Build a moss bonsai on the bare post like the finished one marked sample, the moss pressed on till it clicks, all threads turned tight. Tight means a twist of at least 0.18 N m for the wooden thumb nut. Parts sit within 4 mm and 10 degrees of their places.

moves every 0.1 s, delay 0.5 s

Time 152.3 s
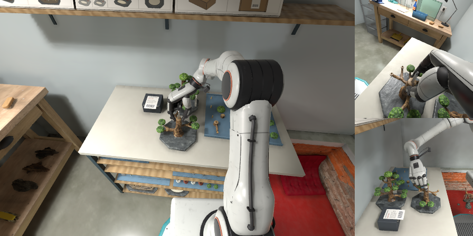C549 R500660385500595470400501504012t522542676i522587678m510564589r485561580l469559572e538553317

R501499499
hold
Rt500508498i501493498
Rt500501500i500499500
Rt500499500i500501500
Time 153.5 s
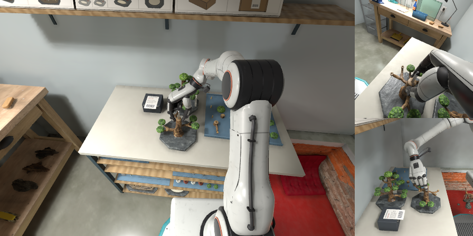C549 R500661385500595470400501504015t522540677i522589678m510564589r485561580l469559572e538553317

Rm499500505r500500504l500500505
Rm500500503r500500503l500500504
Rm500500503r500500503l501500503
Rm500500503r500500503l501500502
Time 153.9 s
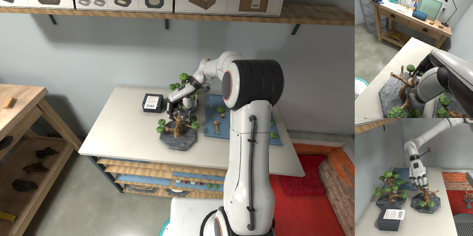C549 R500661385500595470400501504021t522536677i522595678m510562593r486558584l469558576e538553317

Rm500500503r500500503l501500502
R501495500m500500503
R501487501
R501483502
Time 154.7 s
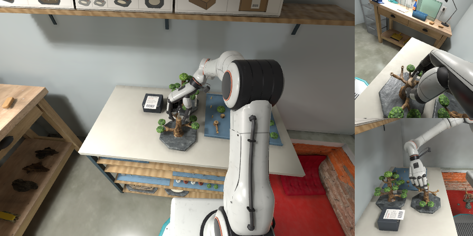C549 R500659385500595469400501504021t522536677i522596678m509561605r486557593l470556585e539553316

Ri499502500
Rt499491502i498512502
Rt499474503i499525503
Rt500460501i500541500
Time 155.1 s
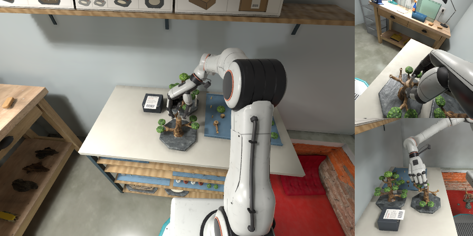C549 R500656386500595470400501504021t522536677i522596678m509561605r486557593l470556585e539552316

Rt501459497i501539496
Rt501472496i501526495
hold
hold
hold
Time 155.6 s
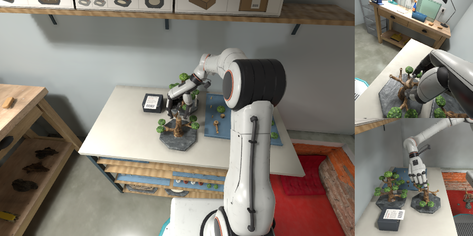C549 R500656386500595470400501504047t521520679i521615681m509561605r486557593l470556585e539552316

R513497503500501500500t500509501i500496501
R526495509501503500500t500515502i500490502
R539493514502505500500t500516501i500489501
R545491516502505500500t500513500i500488500
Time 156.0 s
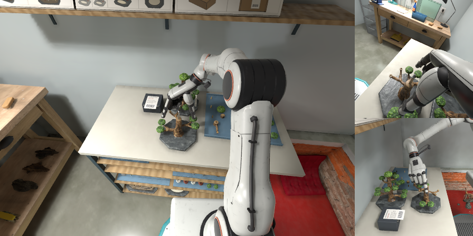C549 R500656386500595470400501504099t522485675i522649676m509561605r486557593l470556585e539552316

R548491517502506500500t499511500i499488500
R549491518502506499500t499512500i499487500
R551491518502506499500t500514500i500486500
R552492518502506499500i500488500
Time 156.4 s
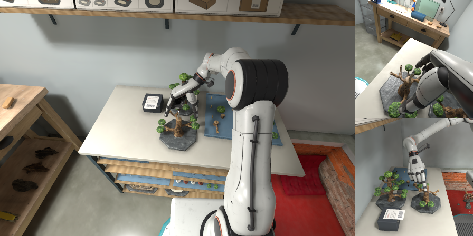C549 R507654389499596471400501507084t522496677i522641678m509561605r486557593l470556585e543553316

R556494518503506499500t500509496i500487495
R557498516503506499500t500508491i500487487
R559504512503507499500t501509483i502488481
R559511507503507498500t501507485i501496491
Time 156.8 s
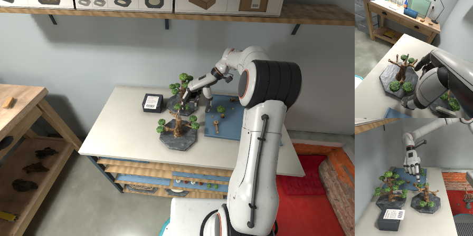C549 R528651397497596474401501516061t521511677i521625678m509561605r486557593l470556585e551556319

R557520501503506498500t500503492i501498493
R555526497503506498500t501505495i501496496
R553531493503507498500t500501498i500499497
R550533490503507498500i500501500
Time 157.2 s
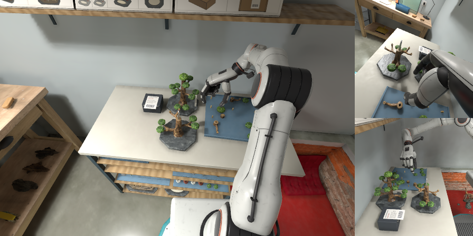C549 R552649406494597478403500526038t522525671i521606669m509561605r486557593l470556585e562562322

R549535488503507498500
R548535489503507498500t500499499
R547534489503507498500
R545532490502506498500
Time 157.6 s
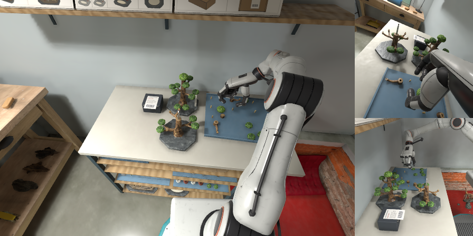C549 R577659407493598482407500535028t523532658i523600658m509561605r486557593l470556585e573568322

R535525492502504498500
R525518494502503498500
R512509496
R502502498501501499500
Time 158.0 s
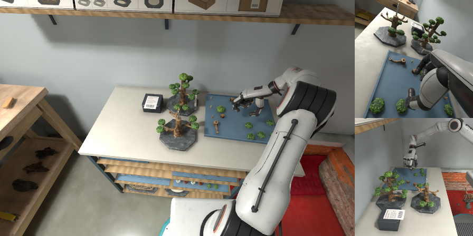C549 R599674404493599487411500546030t523531657i523602658m509561605r486557593l470556585e585576321

R498499500
hold
hold
hold
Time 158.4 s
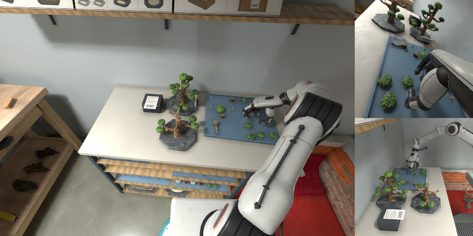C549 R614684401493599489414499551030t523531656i523602658m509561605r486557593l470556585e591582321

hold
R498499499
hold
hold
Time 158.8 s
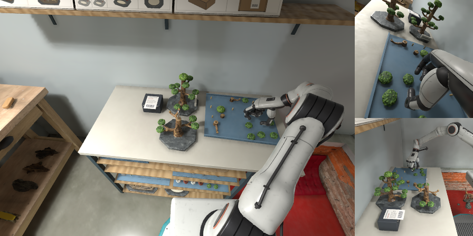C549 R614685401493599490414500552030t523531656i523602658m509561605r486557593l470556585e590581321

hold
R493504500
R488511501
R488518501
R491520500
R494518499
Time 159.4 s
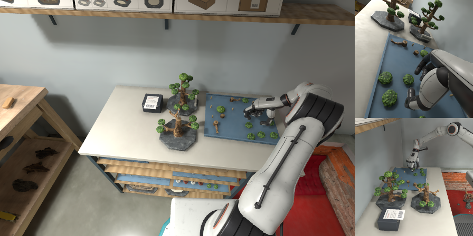C549 R613685401494599490414500552030t523531656i523602658m509561605r486557593l470556585e590581321

R497513499
R499508499
R500505499
R500504499t500500501
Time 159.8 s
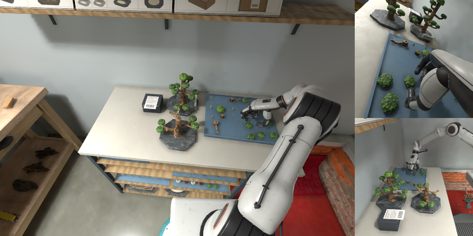C549 R609691402494599489414500552030t523531656i523602658m509561605r486557593l470556585e589582322

hold
hold
Rt500505499i500495499
hold
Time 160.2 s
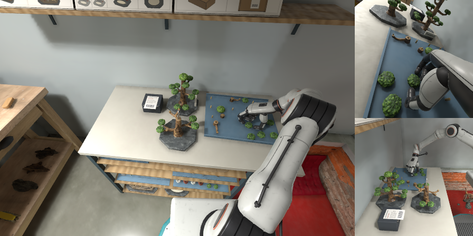C549 R608696402493599490414500552030t523531656i523602658m509561605r486557593l470556585e590584323

hold
Ri500495500
Rt501505500i501495500
Rt500501500i500499500
Rt500503499i500499499m500500498r500500499l500500499
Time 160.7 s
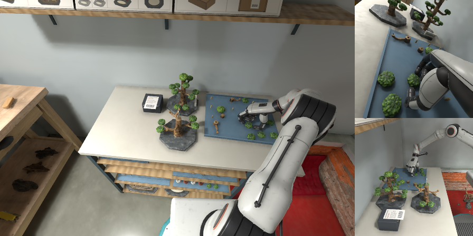C549 R609696402493599490415500552025t523534655i523599657m509561605r486557593l470556585e590584323

Rt500504499i500498499m500499495r500500496l501500496
hold
Ri500497500m500500495r500500496l501501496
Rm500500495r500500496l501501496
hold
Rm500500496r500501496l500501497
R499494497t501506499i501495499m500501496r500501496l500501497
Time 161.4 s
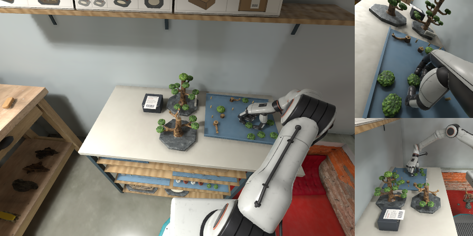C549 R609696402493599490415500552022t524536654i524597656m509561602r486557591l470556582e590584323

R497482494t501507499i501493498m500501496l500501497
R492469486500498500500t501507498m500501497r499501497l500501497
R485463473500496500500t500508498i501492497m500501497r499501497l500501497
R479462463500494500500r499502498
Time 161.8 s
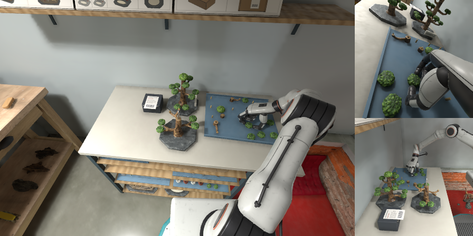C549 R609696402493599490415500552022t524536654i524596656m509561596r486557586l470557578e590584323

R475462457499493500500i501493498m500502498r500502498
R472464454498493500500
R469465454498493501500
R464468456498493501500
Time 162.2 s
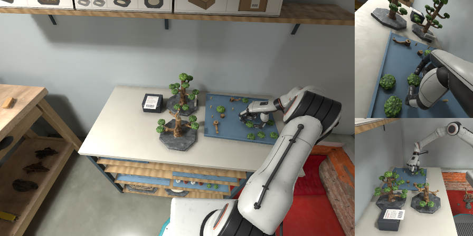C549 R606688398494599490413500550021t524537654i524596656m509562592r486558582l470558574e586573318

R459473461498494502500
R451478465498493502500
R445484472498493501500
R441490478498493501500
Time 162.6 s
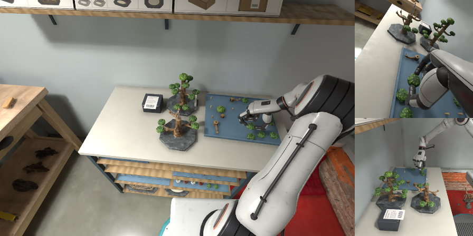C549 R596672379496599491409501541022t523537654i524596656m509564589r486560580l469559573e576553304

R437494482498493502500
R437498485498494502500
R436499487499494501500
R438499488499493501500
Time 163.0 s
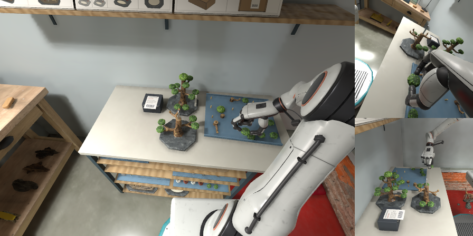C549 R577662363497600491405500532022t523537654i524596656m509564589r486560580l469559573e562541291

R437499487500493502500
R438499489500494502500
R438499490500494502500
R438499496500494502500
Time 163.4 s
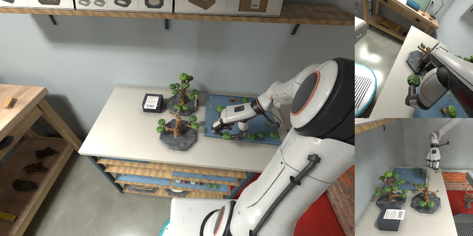C549 R551660355499599489403501523022t523537654i524596656m509564589r486560580l469559573e550536283

R438499505500494503500
R441499518501494503500
R449499530501494502500
R459499537500494502500
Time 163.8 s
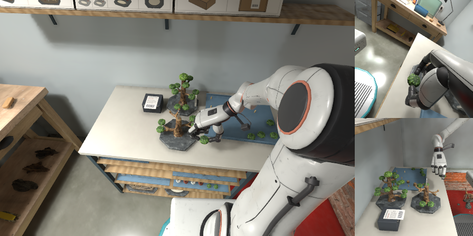C549 R524660350501599488401502512022t523537654i524596656m509564589r486560580l469559573e543534278

R465499544500495503500
R473500541501496503500
R481499533502497502500
R489499521502498501500
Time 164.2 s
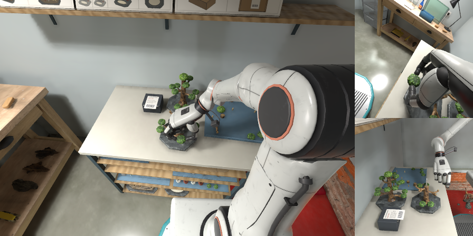C549 R498660353502599487400502503022t523537654i524596656m509564589r486560580l469559573e538536286

R496499509
hold
hold
hold
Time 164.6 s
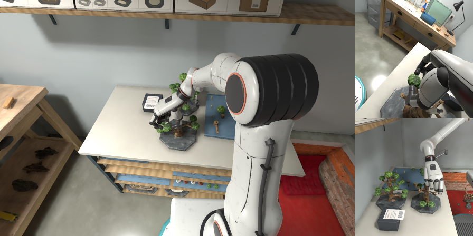C549 R484660370502599487400501494022t523537654i524596656m509564589r486560580l469559573e533543301

hold
hold
R502499499
hold
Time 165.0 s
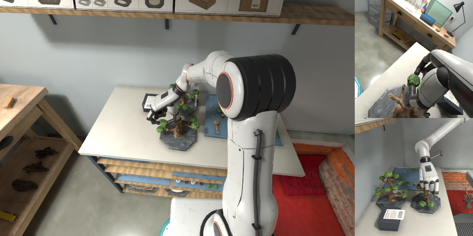C549 R482660375501599488400501493022t523537654i524596656m509564589r486560580l469559573e532544303

R502499499
hold
hold
R504501496
R507503493
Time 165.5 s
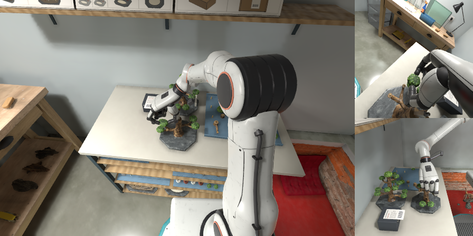C549 R482660375501599488400500493022t523537654i524596656m509564589r486560580l469559573e532544303

R509505491
R510506490
R507505493
R503504497
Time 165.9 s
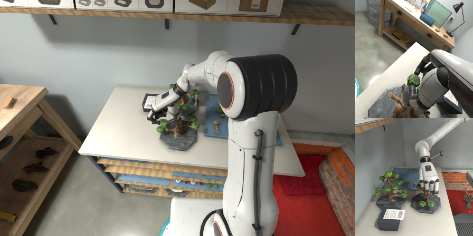C549 R483660374501599488400500493022t523537654i524596656m509564589r486560580l469559573e533544303

R501503499
R501503499
R501503499
R501504499
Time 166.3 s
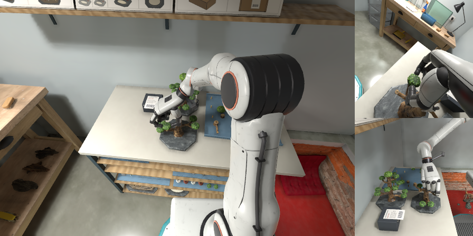C549 R486663371501599488400500493022t523537654i524596656m509564589r486560580l469559573e534543302

R500504499t502508497r499501499l500501500
R500504499
R501504499
R501504499
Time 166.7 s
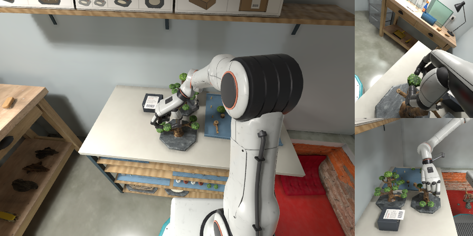C549 R486665371501599488400500493022t523537654i524596656m509564589r486560580l469559573e534544303

hold
hold
hold
Rt500503499i501496499
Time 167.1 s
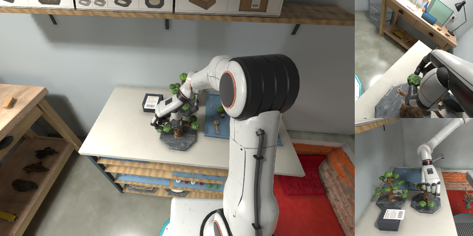C549 R486667371501599488400500493022t525537654i524596656m509564589r485561579l469560572e533544304

Rt500499500i500499500
Ri500501500
Rt500499500i500502500
Rt500498500i500502500
Ri500502499
hold
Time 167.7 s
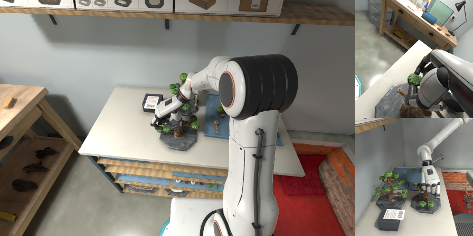C549 R486667371501599488400500493022t525537654i524596656m509564589r485561579l469560572e533545304

R501499498t499499500i499501500m500499504r500499502l500499502
Rm500498509r501496505l501497507
R501499499t499499501m500497511r500497508l501498505
R501497499m500499510r500499505l501498507
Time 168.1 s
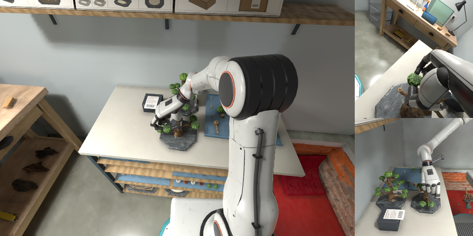C549 R486667371501599488400500493025t525535654i524599656m509564589r485561579l469560572e533545304

R501495499m500500507r500500503l501499506
R501494499r500500503l501498504
Rm500500502l501499503
Rr500500503
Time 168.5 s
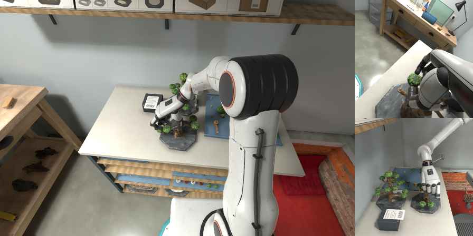C549 R486667371501599488400500493026t524534654i523600656m509562596r486558583l469557577e533544304

Rm500500501r500500503
Rr500500503
Rt501507500i501495500r500500503l500500501
Ri501489500
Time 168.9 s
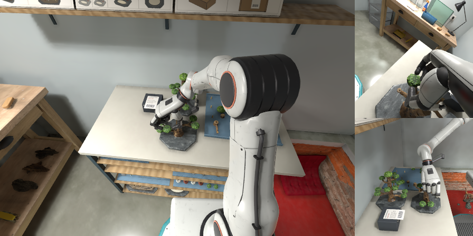C549 R486666371501599488400500493027t524533655i523600656m509562604r486557589l469556583e533544303

hold
Rt499498500i500500499
Rt499502498i500499498m500500498r500500499l501500498
Rm500500497r500500497l501501497
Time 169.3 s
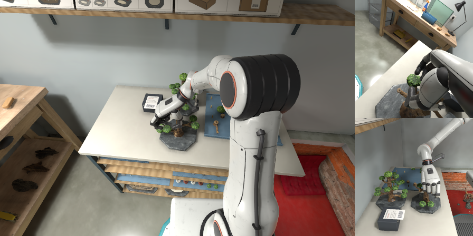C549 R486666371501599488400500493027t524533655i523600656m509562605r486557592l470555584e533544303

Rt500504499i500496499m500500496l501501497
R501500499r500501497l500501498
R501501499i501496499m500500498l500500498
R501503499t501504499i501495499m500500498r500501498
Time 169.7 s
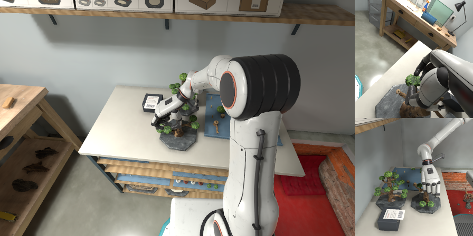C549 R486666371501599488400500493020t524537655i524595656m509562605r486557593l469555585e533544303

R501505499i501494498m500500498r500500498l501500498
R501507499t501505499m500500498
R501508499i501493498m500500498r500500498
R502510498t500506499i501492498l500500499
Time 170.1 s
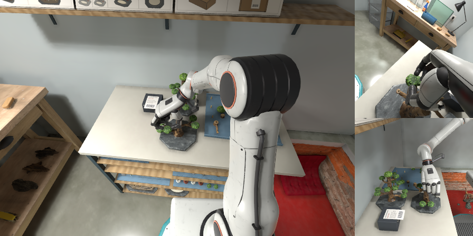C549 R486666371501599488400500493019t524538654i524594656m509562601r486558590l470556581e533544304

R502511498
R502512498t500508499i501491498m500500498r499501498l500501498
R502514497
hold
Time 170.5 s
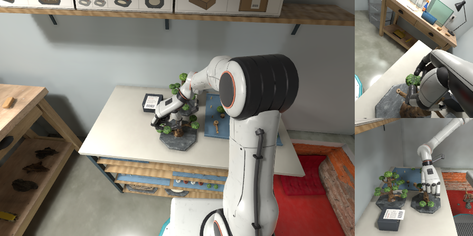C549 R486667372501599488400500494019t524538654i524595656m509562599r486558588l470556580e533545305

Rt500510498i501490498m500501498r500501499
hold
Rt500511498i501489498r500501498l501500499
hold
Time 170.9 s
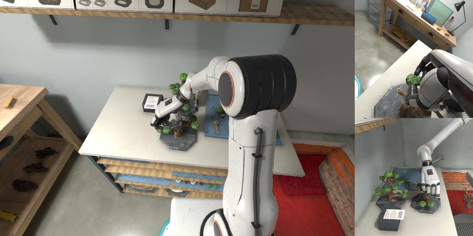C549 R485668372500599488400500494019t525538653i524595654m509562597r486558586l469557578e533545305

Rt501512498i502487498m500500499l500500498
hold
Rt501513497i502486497m500500498r500501498l500501499
Rl500501499
R503508496t500506499i501493499r500500499
R503503496t500499500i500499500m500500501r500499501l500499501
